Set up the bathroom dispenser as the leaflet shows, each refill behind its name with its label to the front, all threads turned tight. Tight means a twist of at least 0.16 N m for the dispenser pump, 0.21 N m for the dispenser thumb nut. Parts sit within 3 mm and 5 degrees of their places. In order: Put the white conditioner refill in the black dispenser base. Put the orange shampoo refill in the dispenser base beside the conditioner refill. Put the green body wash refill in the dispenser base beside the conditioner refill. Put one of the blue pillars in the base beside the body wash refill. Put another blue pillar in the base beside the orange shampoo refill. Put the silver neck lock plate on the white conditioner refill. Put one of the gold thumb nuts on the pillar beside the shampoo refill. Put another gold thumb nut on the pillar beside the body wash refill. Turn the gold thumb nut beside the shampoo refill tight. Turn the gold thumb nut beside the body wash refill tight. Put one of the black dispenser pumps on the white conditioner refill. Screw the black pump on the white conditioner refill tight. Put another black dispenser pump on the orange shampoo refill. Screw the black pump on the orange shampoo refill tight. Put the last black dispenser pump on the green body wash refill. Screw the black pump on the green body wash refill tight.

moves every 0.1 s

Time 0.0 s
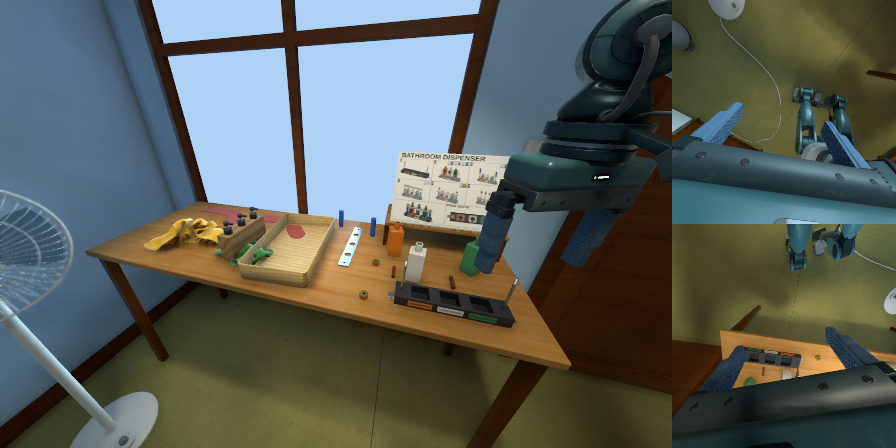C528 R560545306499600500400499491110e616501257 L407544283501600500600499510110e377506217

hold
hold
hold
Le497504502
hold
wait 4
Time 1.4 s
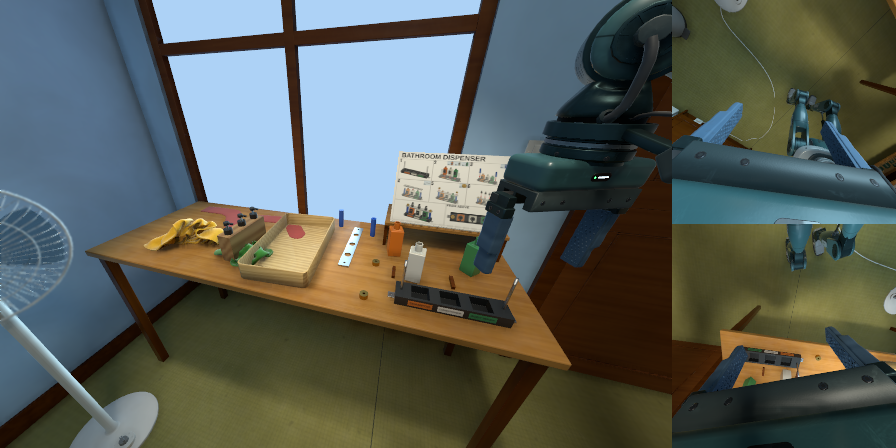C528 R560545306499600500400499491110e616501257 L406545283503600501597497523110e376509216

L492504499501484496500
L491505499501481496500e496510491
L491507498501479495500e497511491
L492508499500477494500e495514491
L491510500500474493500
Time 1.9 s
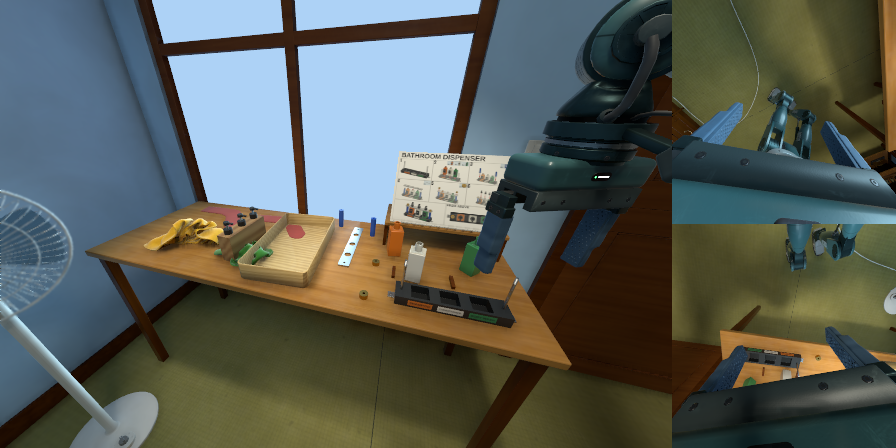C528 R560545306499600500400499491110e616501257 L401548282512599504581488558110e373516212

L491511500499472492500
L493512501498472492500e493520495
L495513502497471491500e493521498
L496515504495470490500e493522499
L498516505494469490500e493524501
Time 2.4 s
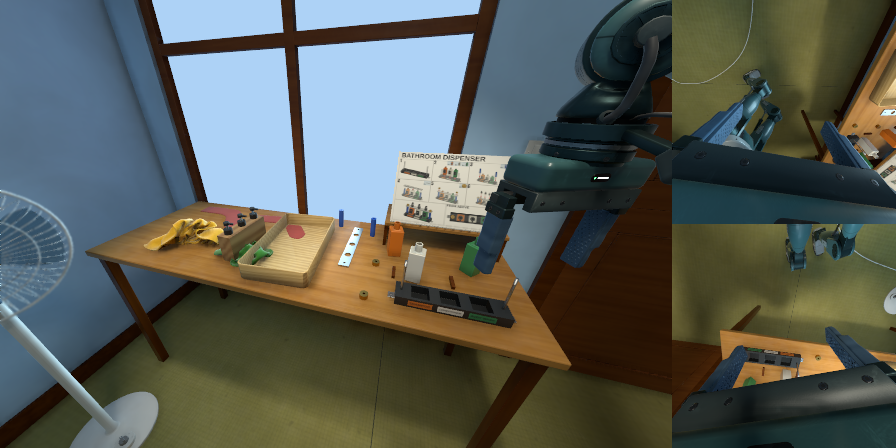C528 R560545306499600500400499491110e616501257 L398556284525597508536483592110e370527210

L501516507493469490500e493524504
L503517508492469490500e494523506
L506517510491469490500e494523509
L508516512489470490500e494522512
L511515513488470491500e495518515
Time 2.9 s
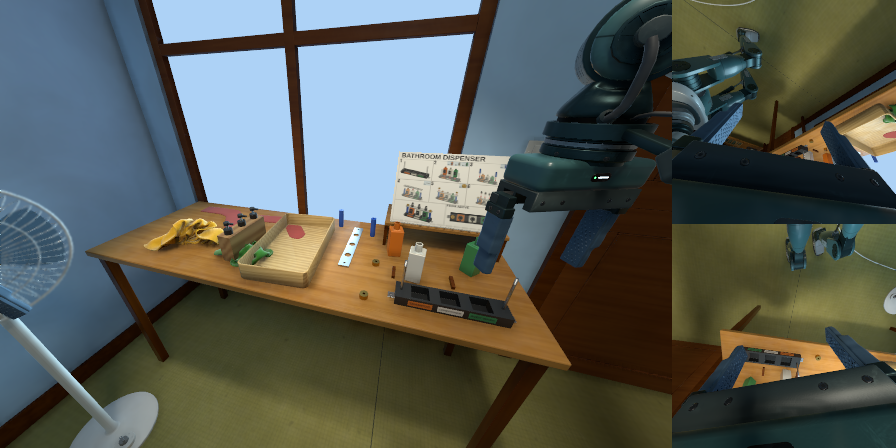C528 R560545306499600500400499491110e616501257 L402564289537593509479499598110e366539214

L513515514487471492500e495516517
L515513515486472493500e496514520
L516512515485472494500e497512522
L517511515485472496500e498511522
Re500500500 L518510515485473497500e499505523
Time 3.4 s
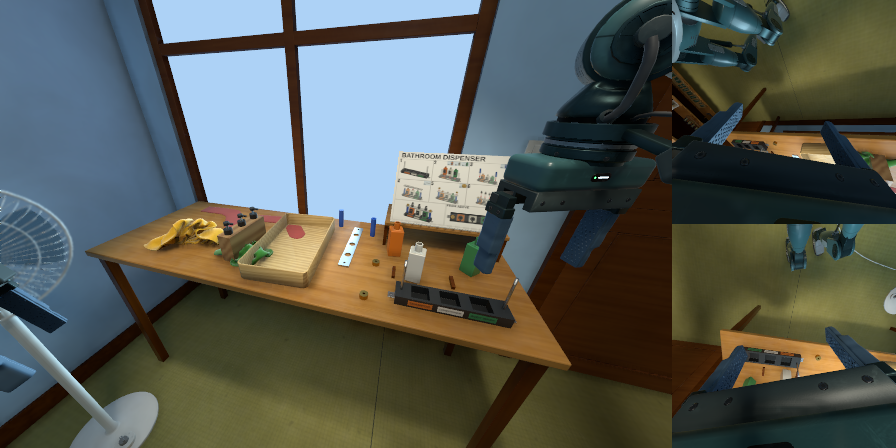C528 R560545306499600500400499491110e616501257 L410571297542591505436526572110e365546225

L518509514485474499500e501501523
Re499500500 L519507515484471501500e501497526
L518506514485472503500e503494524
L514505512487474504500e503492520
L512505510488474505500e504489520
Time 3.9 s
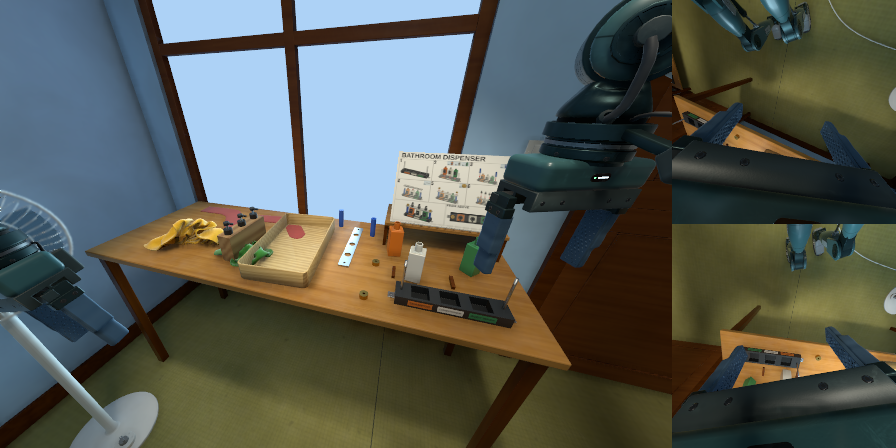C528 R560545306499600500400499491110e616501257 L419574303535594500409534525110e366545237

L510504509488474506500e504488519
L508502509490475507500e504485516
L505502508492475507500e505483514
L503501507493476508500e505483512
L502501506494477508500e505483510
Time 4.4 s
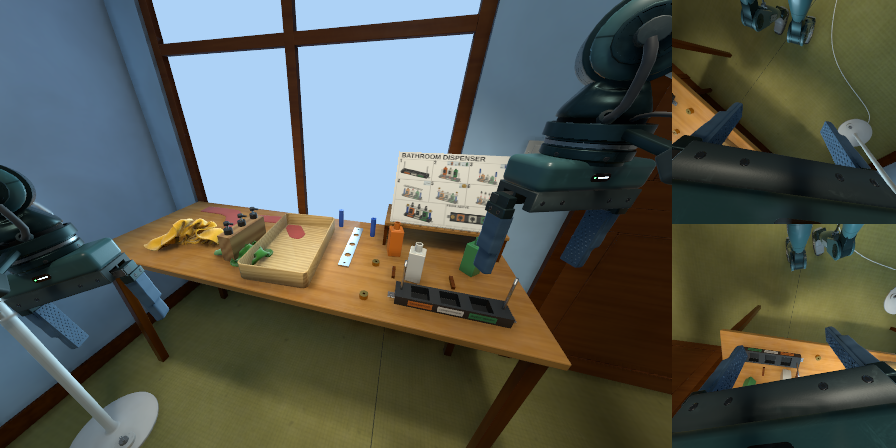C528 R560545306499600500400499491110e616501257 L422575308522598498405521477110e368537246

L500500506495478508500e506483510
L498499505496479508500e505483506
L496499504497480508500e504485504
L495499503498482507500e505484503
L495499502499484506500e504486501
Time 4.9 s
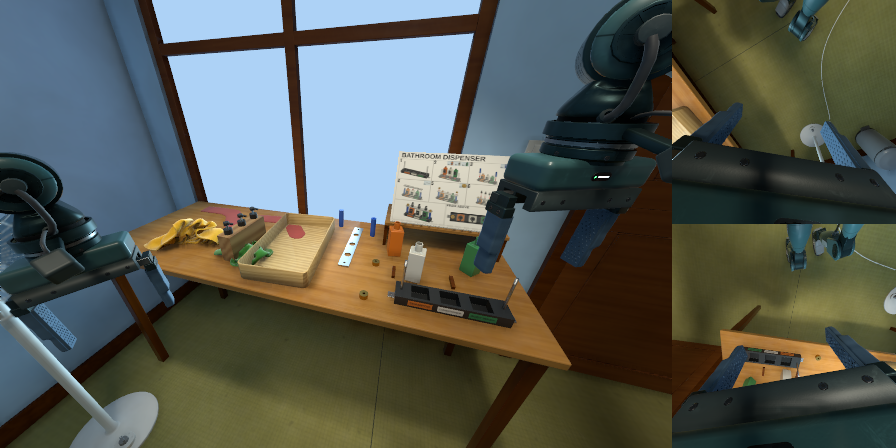C528 R560545306499600500400499491110e616501256 L420575310508600499418506443110e371528249

L495498502500485506500e504488501
L496498502500487505500e504490502
L496498502500490504500e503492501
L497499501500493503500e502494500
L498499501500495502500
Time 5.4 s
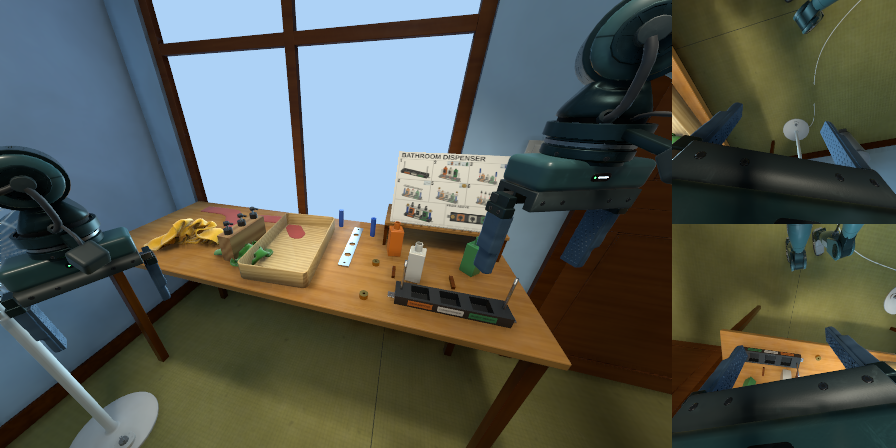C528 R560545306499600500400499491110e616501256 L418574311500600500431500428110e372523249

hold
hold
L499500500500500500500
hold
R502500500500502500500 L500500500
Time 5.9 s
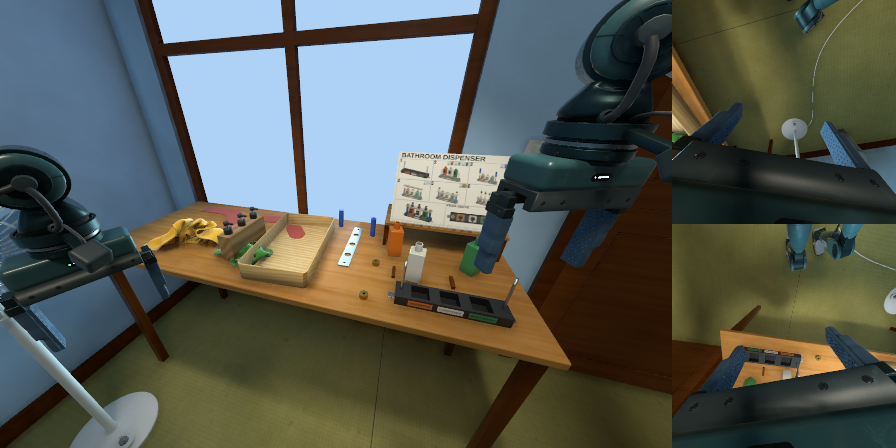C528 R560545306499600500400499491110e616501256 L417574311500600500432500427110e373522250

R505500500500505501500
R507500500501508502500
R509500500501511502500
R512501500501514503500e507506489
R514502500501517503500e508507486
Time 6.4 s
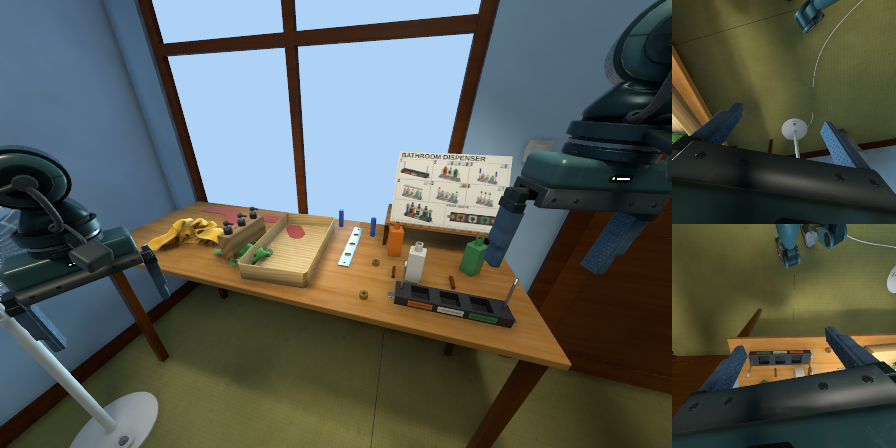C528 R565546306495600502401495511110e619504253 L418574311500600500432500427110e373522250

R515502499501520504500e510510486
R516503499500522505500e512514486
R517505499500524506500e512517486
R517507499499525507500e513520486
R516509499498526508500e513521487
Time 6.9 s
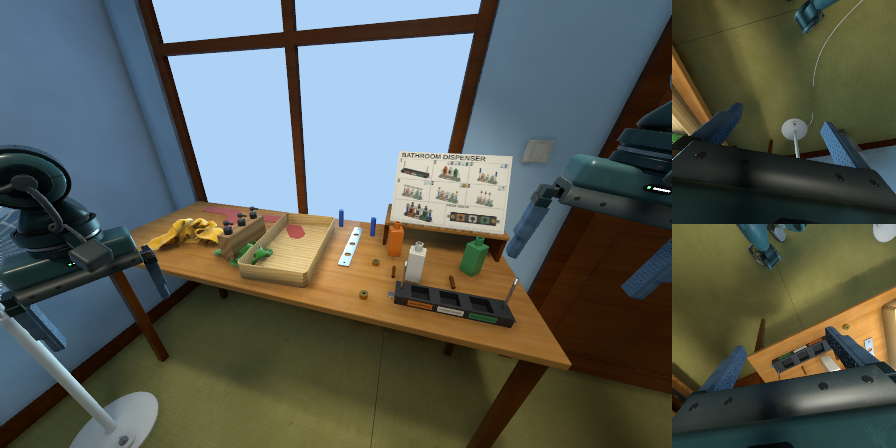C528 R574548306486599505416485551110e625512246 L418574311500600500432500427110e373522250

R514511499497527509500e512523488
R511512499496528510500e512528491
R507514500494528511500e511529494
R503515501493528511500e510530497
R499517502492527511500e508531501
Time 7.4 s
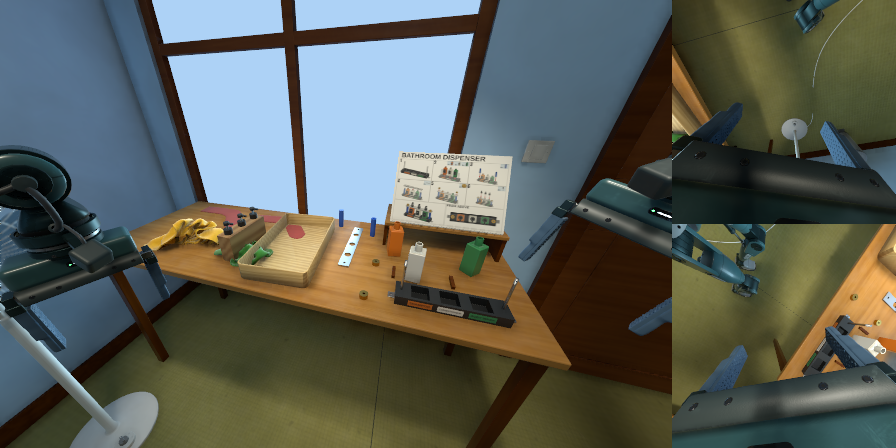C528 R578555306469595507456479588110e631527241 L417574311500600500432500427110e373522250

R494517503490525511500e507531505
R489517504489524510500e505531511
R485516505488523509500e503530516
R480515505487521508500e500528520
R476514505486520507500e498526524
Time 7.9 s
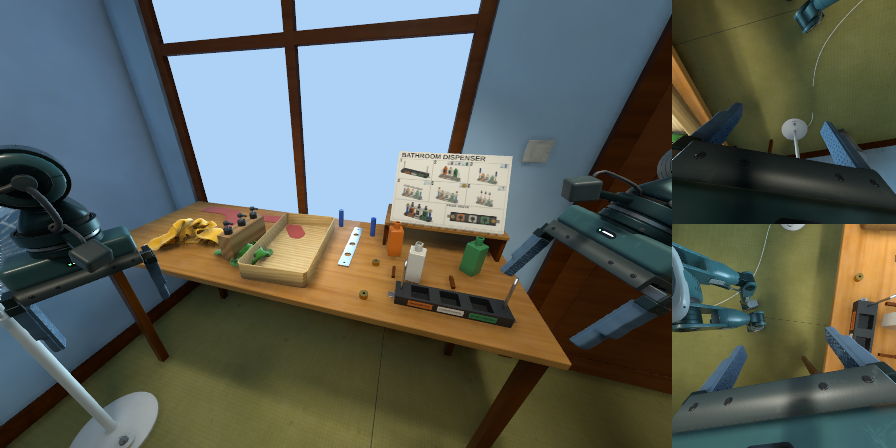C528 R570564308455589503499497600110e633543248 L417574311500600500432500427110e373522250

R472513505486518505500e496521527 Le500500500
R470510505486517503500e495515530
R466508504485517501500e492511534
R466507503486515498500e490505535
R469506501488514496500e488500533
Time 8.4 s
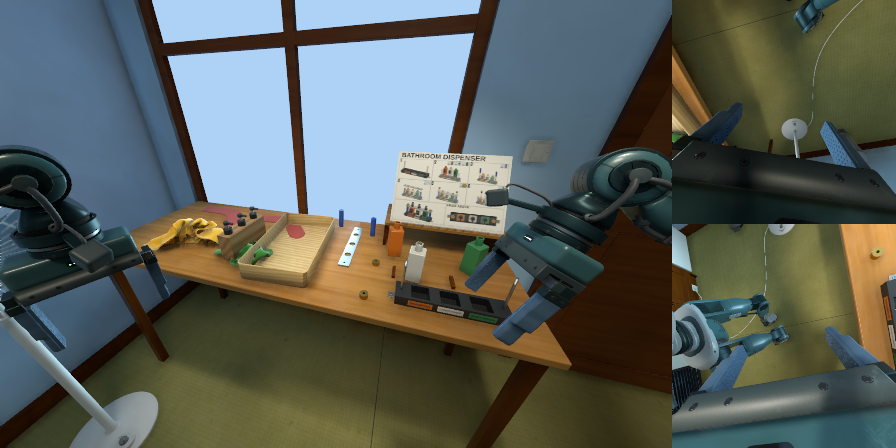C528 R554569310453588494528522593110e629550264 L418574311500600500432500427110e373522250

R471505500489514494500e488495531
R473505499490514493500e487490529
R475504498492514491500e486486527 Le500498500
R478504497494514489500e485484525
R482504498495514489500e483480523
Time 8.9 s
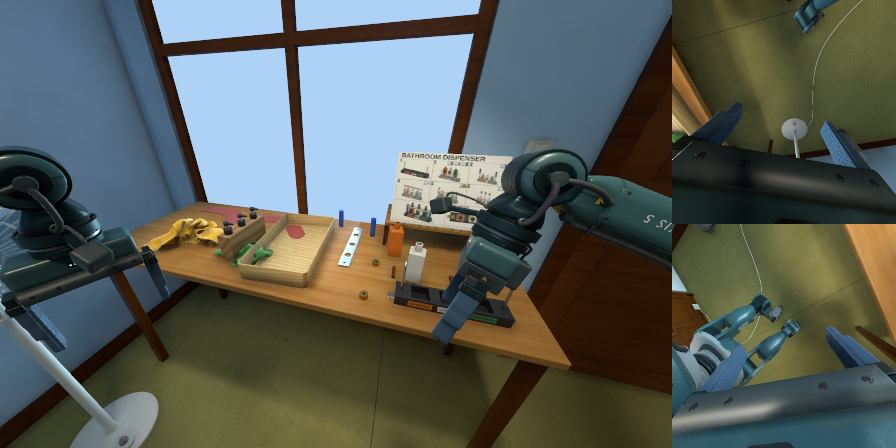C528 R540572310466594490555529578110e622545280 L418574311500600500432500427110e373522250

R485503499497514489500e485480519
R489503499498514488500e486478516
R492503499499514488500e486476513
R495503500501513489500e487478510
R497502500502512490500e488478507
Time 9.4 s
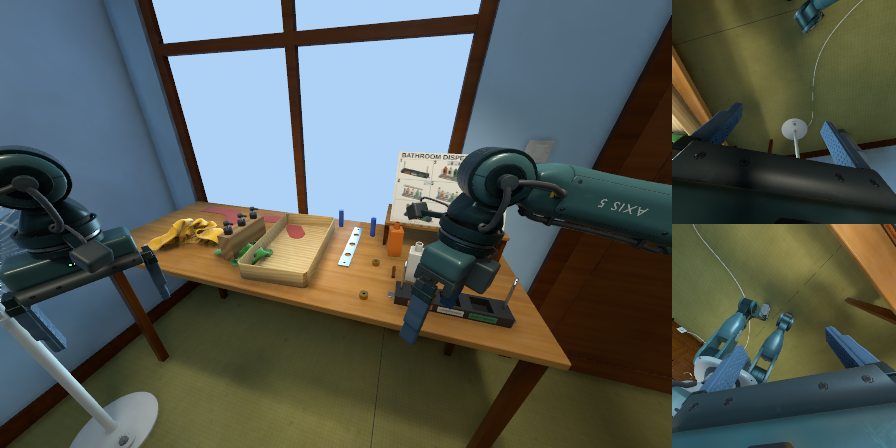C528 R535573309484599494578516561110e614534288 L418574311500600500432500427110e373522250

R499502501502511491500
R500501501502511492500e490482504
R501501501502509493500
R501500501502508494500e493485501
R501501501502506495500
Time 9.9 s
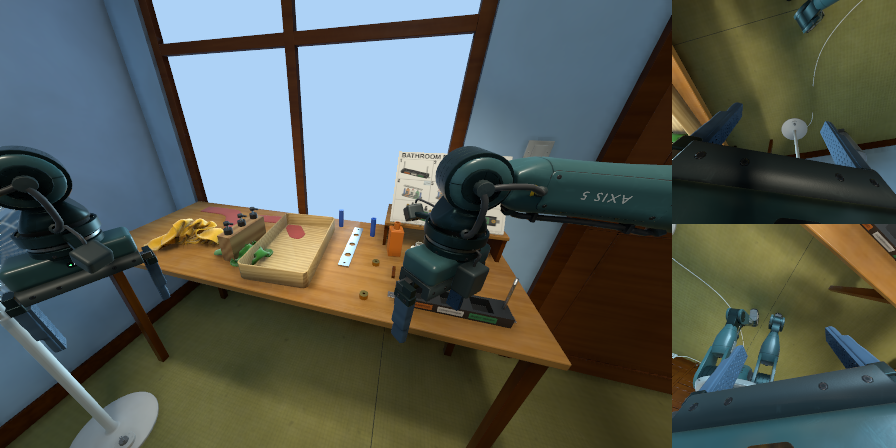C528 R535574310497600499588503547110e609525290 L418574311500600500432500427110e373522250

R501500501502504496500
R501500501501502498500e499494499
hold
R500500500
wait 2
B501500499
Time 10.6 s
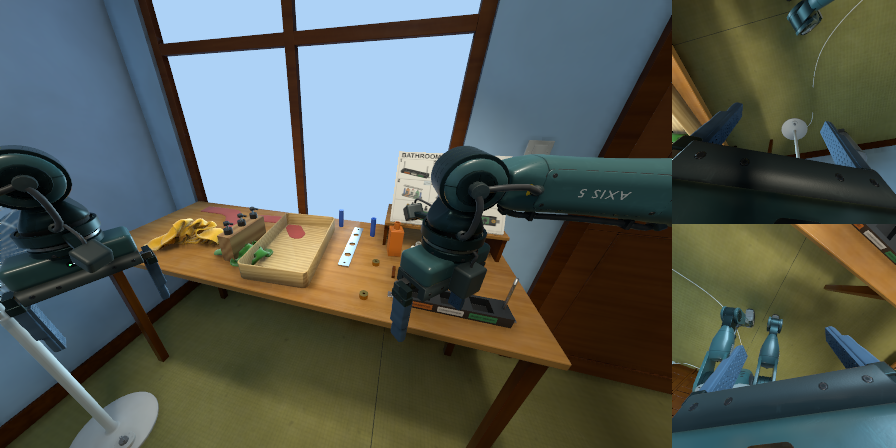C528 R536574310500600500590500544110e608522290 L418574311500600500432500427110e373522250

B506501493
B513503483
B521505471
B529506461
B536507453
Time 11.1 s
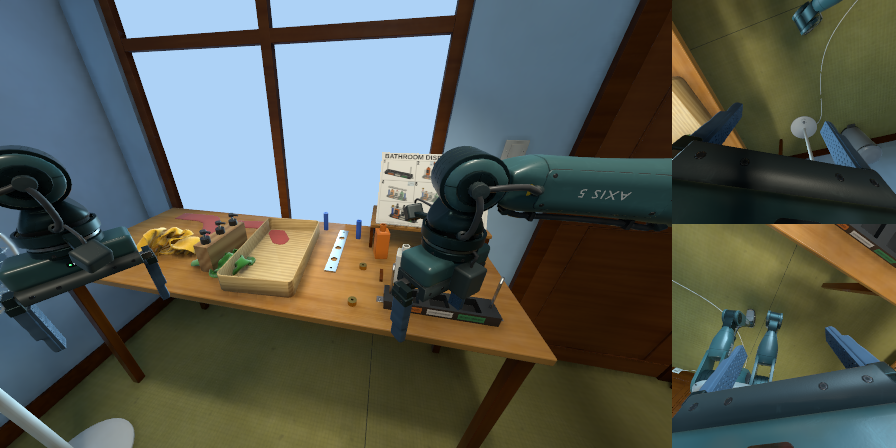C528 R536574310500600500590500544110e608522290 L418574311500600500432500427110e373522246

B542507445
B547508437
B552509430
B556509426
B559509422
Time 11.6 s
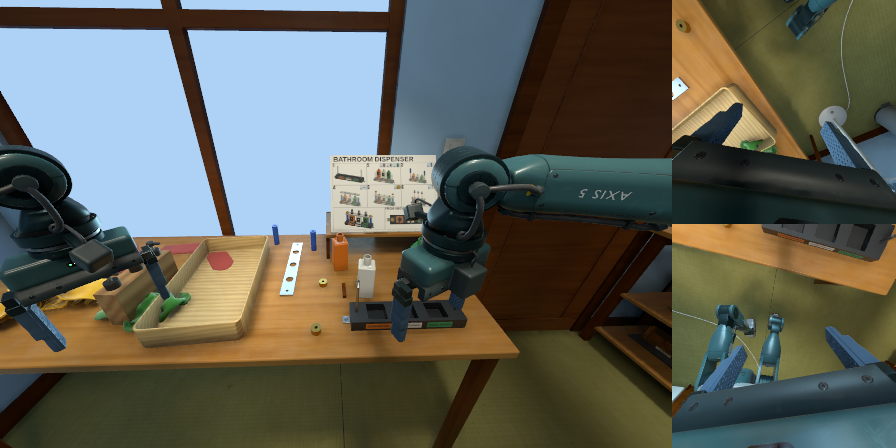C528 R536574310500600500590500544110e607522290 L418574311500600500432500427110e373522243

B561509420
B562510418
B562510418
B560509420
B557508424
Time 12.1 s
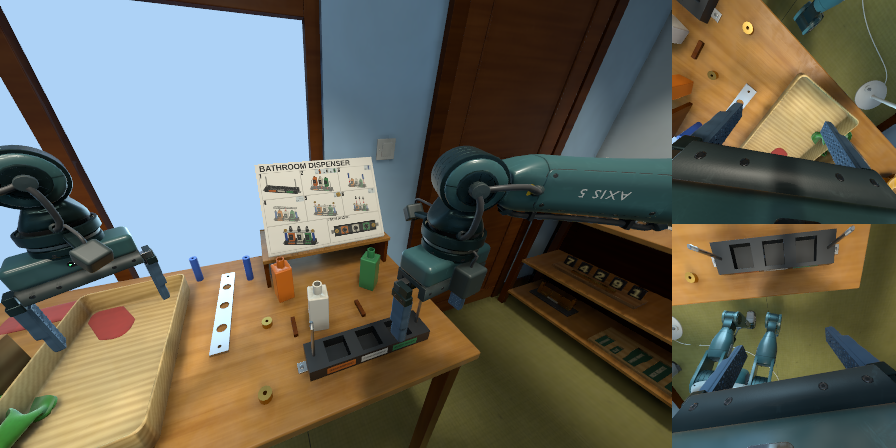C528 R536574310500600500590500544110e607522290 L418574311500600500432500427110e373522243

R501500500500501500500 B554508428
B550509434
B545508441
R500500499 B539507448
B532506457
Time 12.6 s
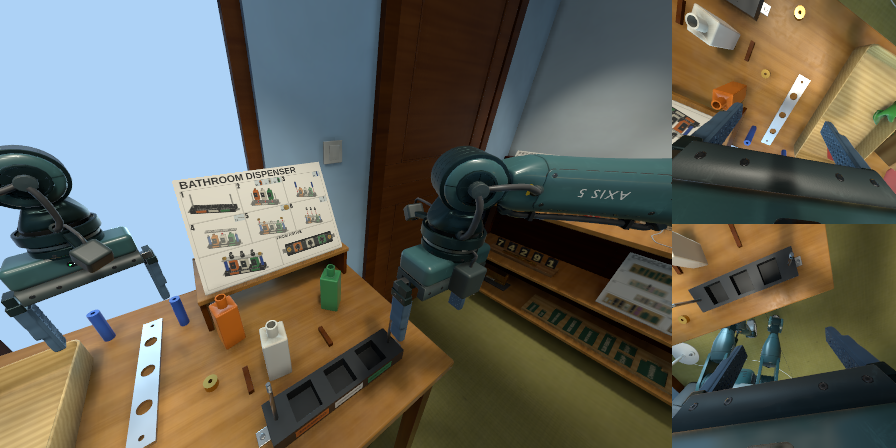C528 R536574310500600500590500543110e608522290 L418574311500600500432500427110e373522246

B525505466
B517504476
B509502487
hold
hold
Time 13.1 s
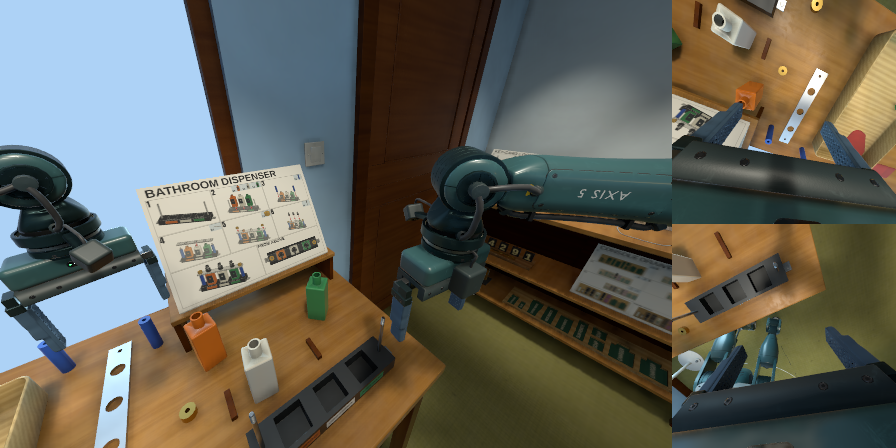C528 R536574310500600500590500543110e608522290 L417574311500600500432500427110e373522250

hold
hold
hold
R487499502500500500468 L499508507
R473500503 L498516514
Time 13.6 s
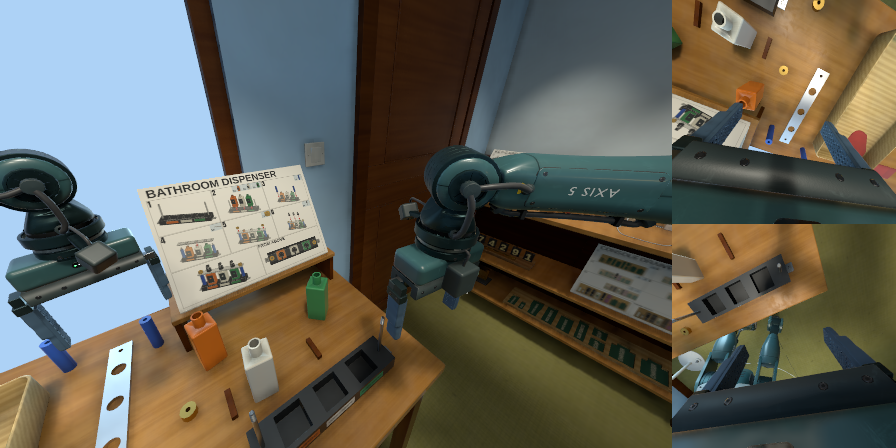C528 R532574311500600500590500544100e606521292 L417576313500600500432500427110e372523251

R460505506 L497525521
R452510507 L497529525
R448512507500499500500 L497531527
R447512507e449496523 L497530526
R446512507e448496518 L497523521
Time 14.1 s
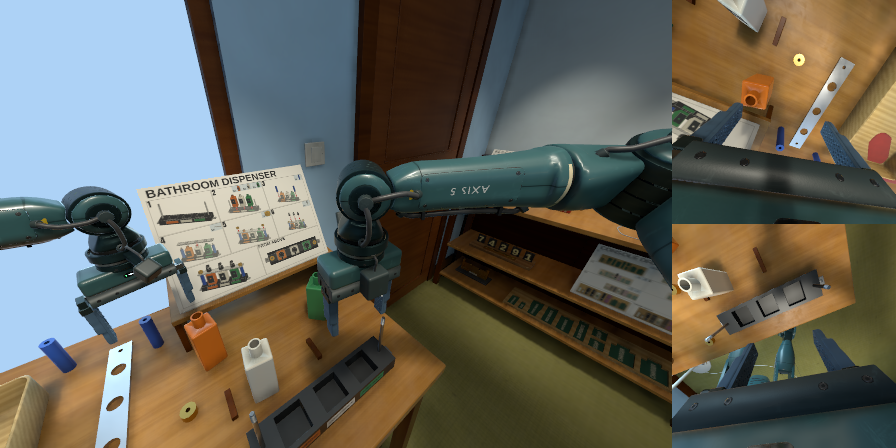C528 R506579314501600500590500544078e583519305 L416591325500600499431500427110e376525261

R447513507 L498515514
R447513507 L500507507
R447513508501499501500
R447513508
R447513508
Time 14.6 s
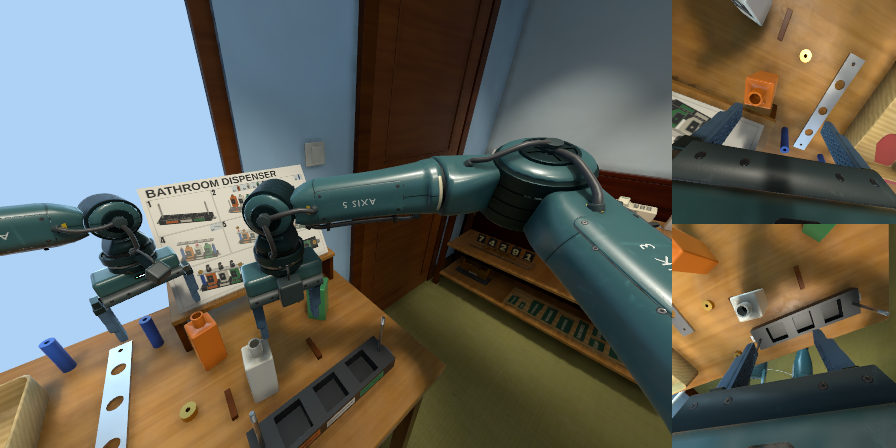C528 R478586318501600500589500545078e555521311 L416594328500600500431500427110e378526264

R448514508
R451516507
R467518505
R486518503
R498511502 L500500500
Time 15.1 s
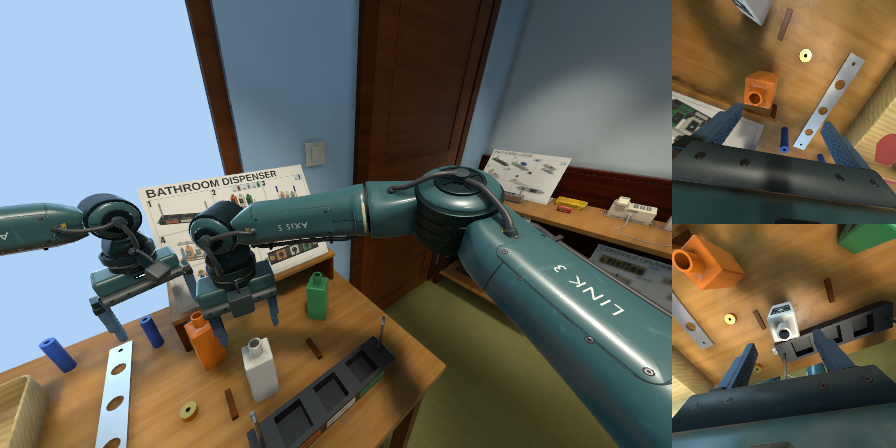C528 R461595321501600500589500545078e534529310 L416594328500600500431500427110e378526264

R500504501
hold
R500500500
R500501500500499500500
R500509499500498500500
R500520498499498500500
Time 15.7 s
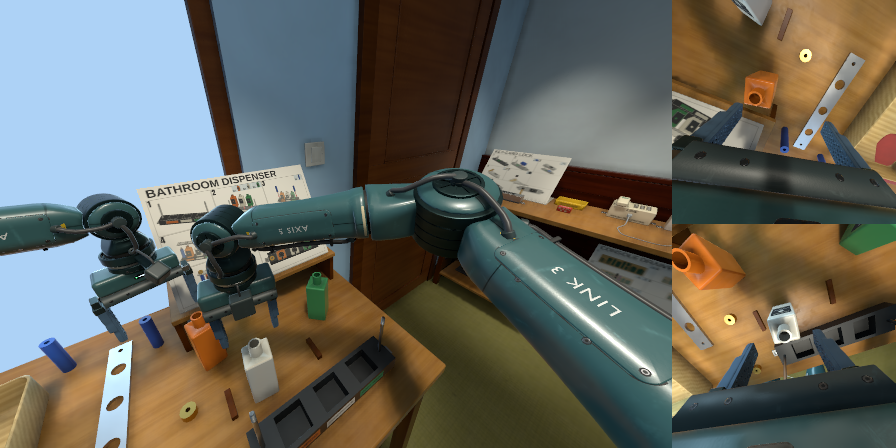C528 R461597321500600500589500546078e534530310 L416594328500600500431500427110e378526264

R500528498499498500500
R500532499
R500534500
R500533500
R499524500
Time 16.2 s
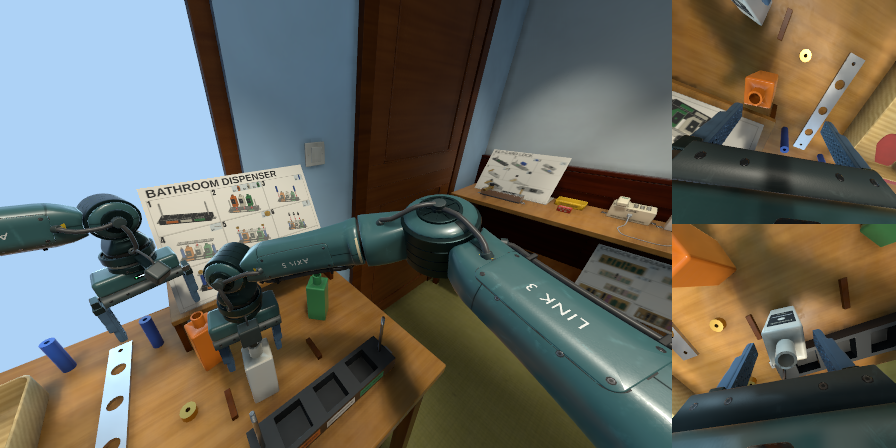C528 R461613320500600499588500548078e533539312 L416594328500600500431500427110e378526264

R500515500
hold
R500502500
hold
R500500500500500500460
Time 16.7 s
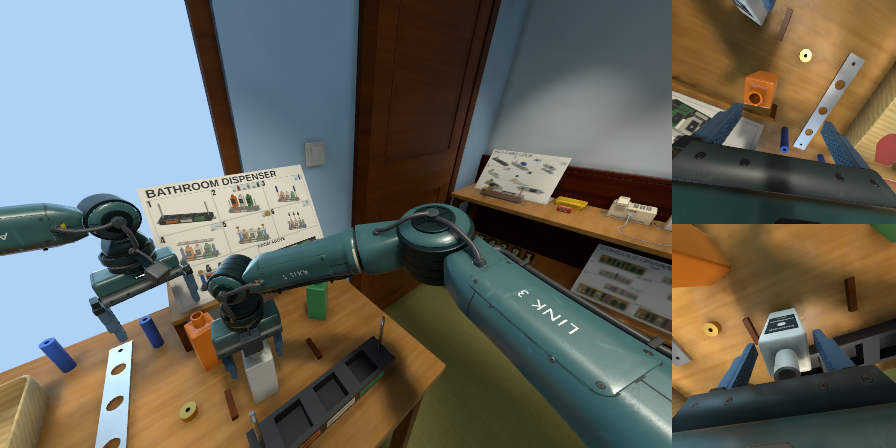C528 R461617320500600500588500548078e532541312 L416594328500600500431500427110e378526264

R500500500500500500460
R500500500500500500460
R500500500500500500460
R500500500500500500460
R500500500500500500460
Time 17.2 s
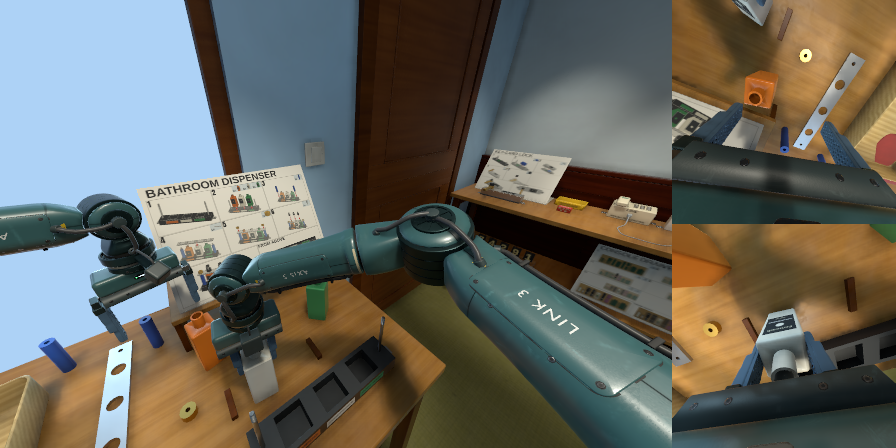C528 R461617320500600500588500548052e532541312 L416594328500600500431500427110e378526264

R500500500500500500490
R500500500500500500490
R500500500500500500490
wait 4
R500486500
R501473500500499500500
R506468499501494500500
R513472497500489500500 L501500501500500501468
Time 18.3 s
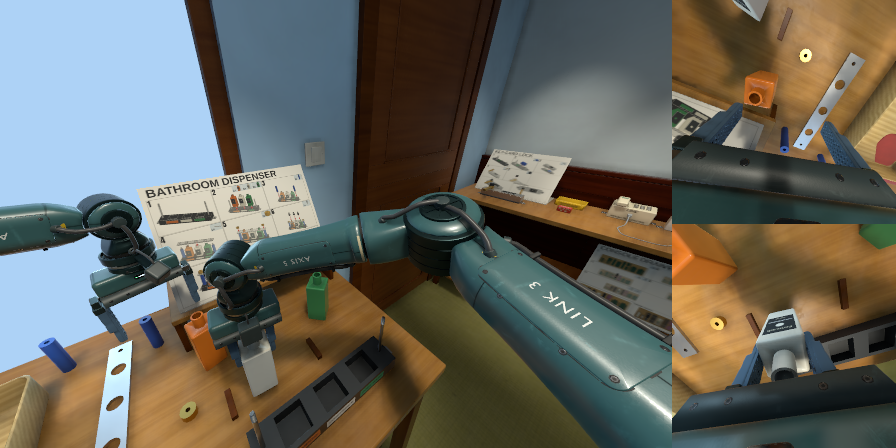C528 R462609320500600500586500551052e534536312 L416594328500600500431500427110e378526264

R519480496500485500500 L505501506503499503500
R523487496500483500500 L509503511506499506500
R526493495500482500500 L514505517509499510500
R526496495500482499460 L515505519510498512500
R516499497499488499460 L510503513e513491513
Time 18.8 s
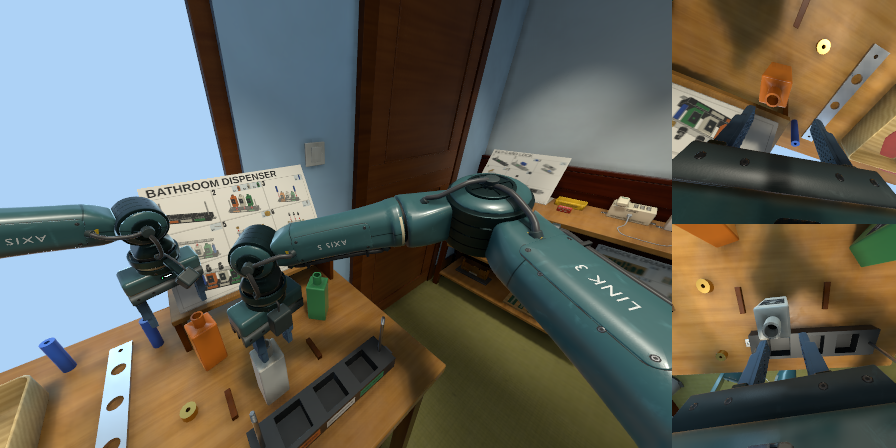C528 R474602318500600501567500575038e547531313 L421596335487598512433500426078e383523270

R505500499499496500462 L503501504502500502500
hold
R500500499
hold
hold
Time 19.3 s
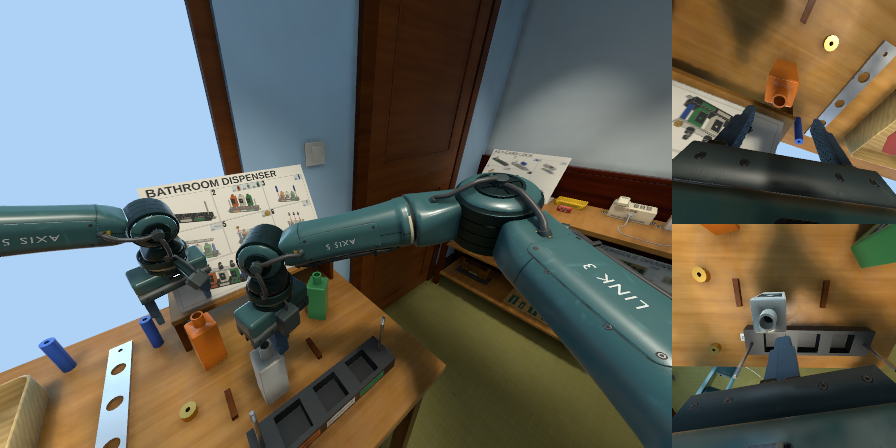C528 R475602317500600500564500577000e549531314 L422596336485598514433500426078e384522271

R488490502500508500540 L490494499
R477481505500515500540 L479486498
R477485505500514500540 L468479496e483507479
R484495503500509500540 L463477495e482509476
R492500502501505500540 L469482496
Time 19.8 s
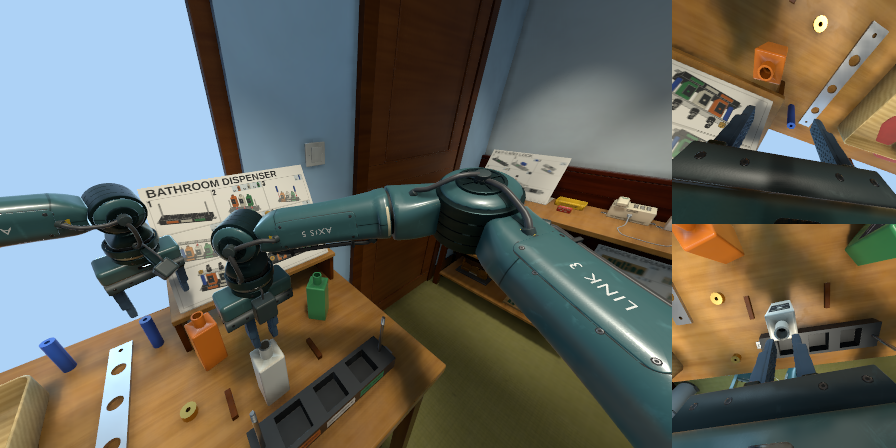C528 R467597319500600500577500564027e541530312 L410588335485598514433500426078e378524263

R498501500501502500540 L480487498
R500500500500500500540 L490493499
R500500501500500500533
hold
hold
